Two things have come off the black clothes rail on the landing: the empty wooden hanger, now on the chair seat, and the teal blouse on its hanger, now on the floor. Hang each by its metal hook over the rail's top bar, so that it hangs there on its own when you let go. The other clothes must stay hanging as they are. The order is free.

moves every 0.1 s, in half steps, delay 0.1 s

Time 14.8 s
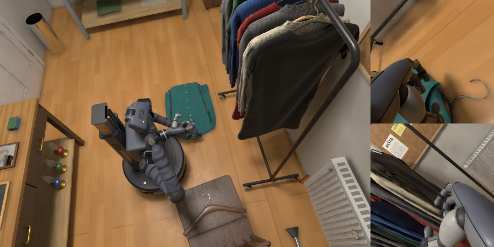C562 R472770408546499589589503454028t516517607i516576608m506544574r490540566l478539560e452821320 L463999493500600503401500485028t516483607i516424607m506456575r490460566l479461559e367935513

R500512500 L500512500e500514500
Le502502498
hold
hold
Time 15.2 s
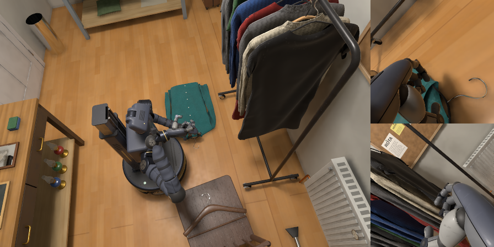C562 R472772408546499589589503454028t516517607i516576608m506544574r490540566l478539560e452822320 L463999493500600502401500485028t516483607i516424607m506456575r490460566l479461559e367937513

hold
hold
L500524502t501495500i501505501
L500546502502502500500
L500556502502504500500
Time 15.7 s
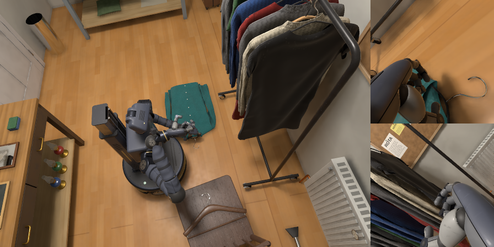C562 R472772408546499589589503454028t516517607i516576608m506544574r490540566l478539560e452822320 L463999493500600503401500485023t517480607i517427608m506456575r490460566l479461559e369938511

L500558500t500497500i500504500
L500554502500502500500
L500544502
L498536500t500498500
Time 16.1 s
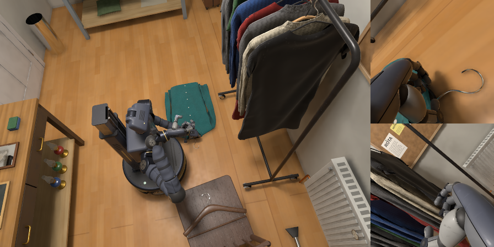C562 R472772408546499589589503454028t516517607i516576608m506544574r490540566l478539560e452822320 L463999494499600503401500487018t517477607i517431608m506456575r490460566l479461559e373940507

L500530500t500499499i500503499m500500499r500500499
L500526500t500499500i500501500
L500520500t500499499i500503499
L498512498t501499500i500499500
